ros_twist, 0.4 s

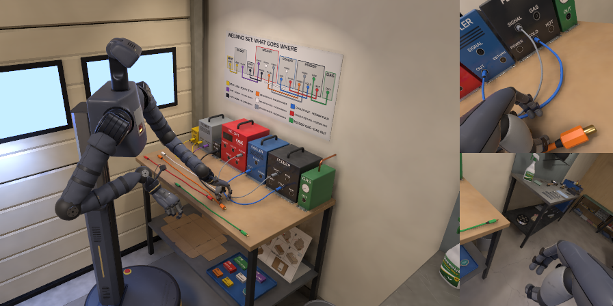R 289 -201 985, 16 10 -98, 86 -50 9, 23, tips 15 28 124, 24 66 126, 6 66 125, -10 41 66, -22 39 60. L 499 150 836, 13 -13 -98, -82 -58 -3, 35, tips 17 -20 123, 23 -67 125, 6 -73 125, -10 -40 66, -22 -40 59. Base. Camera 505 -1532 1938, 1 90 -44, 100 0 3

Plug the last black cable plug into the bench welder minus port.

right_twist: {linear: {x: 0.000, y: 0.000, z: 0.000}, angular: {x: 0.00, y: 0.00, z: 0.00}}
right_gripper: {position: 0.023}
right_thumb: {thumb_x: 0.000, thumb_y: 0.000, thumb_z: 0.000}
right_index: {index_x: 0.000, index_y: 0.000, index_z: 0.000}
right_middle: {middle_x: 0.000, middle_y: 0.000, middle_z: 0.000}
right_ring: {ring_x: 0.000, ring_y: 0.000, ring_z: 0.000}
right_little: {little_x: 0.000, little_y: 0.000, little_z: 0.000}
left_twist: {linear: {x: -0.041, y: 0.044, z: 0.000}, angular: {x: 0.00, y: 0.00, z: 0.00}}
left_gripper: {position: 0.031}
left_thumb: {thumb_x: -0.003, thumb_y: -0.010, thumb_z: 0.003}
left_index: {index_x: 0.000, index_y: 0.000, index_z: 0.000}
left_middle: {middle_x: 0.001, middle_y: 0.011, middle_z: 0.003}
left_ring: {ring_x: 0.000, ring_y: 0.000, ring_z: 0.000}
left_little: {little_x: 0.000, little_y: 0.000, little_z: 0.000}
cmd_vel: {linear: {x: 0.000, y: 0.000}, angular: {z: 0.000}}
